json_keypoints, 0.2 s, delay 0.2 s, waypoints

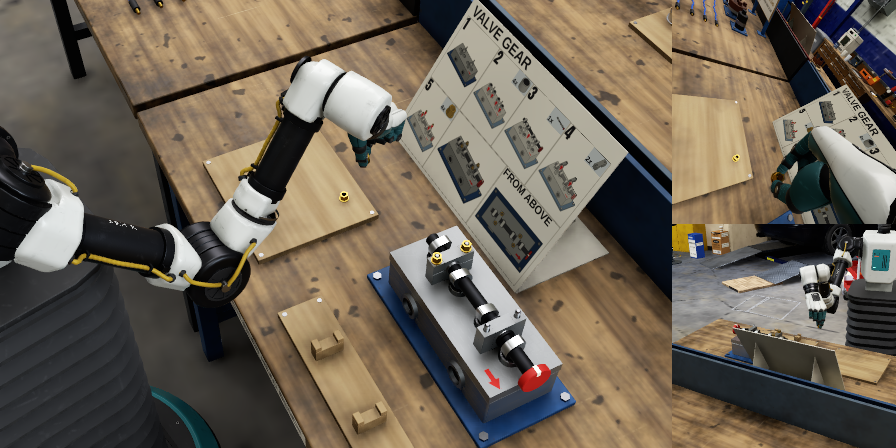R 548 -223 190, 0 0 -100, 83 56 0, 2, tips 15 35 124, 16 58 126, 7 45 63, -11 43 56, -22 42 51. Base. Camera -114 -962 1197, 41 50 -76, 78 -63 0
{"arm": {"points": [548.5, -222.8, 310.1, 539.4, -228.6, 190.1, 557.3, -216.5, 190.1], "thumb": [15.1, 34.7, 124.1], "index": [16.1, 57.5, 125.6], "middle": [6.9, 45.0, 63.0], "ring": [-10.5, 43.4, 55.6], "little": [-22.2, 41.6, 50.8]}, "base": [0.0, 0.0, 0.000]}

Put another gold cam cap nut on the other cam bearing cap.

{"arm": {"points": [549.4, -218.1, 310.7, 541.0, -223.8, 190.8, 557.5, -212.6, 190.7], "thumb": [16.0, 46.7, 120.6], "index": [17.8, 45.2, 121.0], "ring": [-10.7, 43.7, 55.4], "little": [-21.5, 41.7, 51.5]}, "base": [-1.4, -15.9, -0.005]}
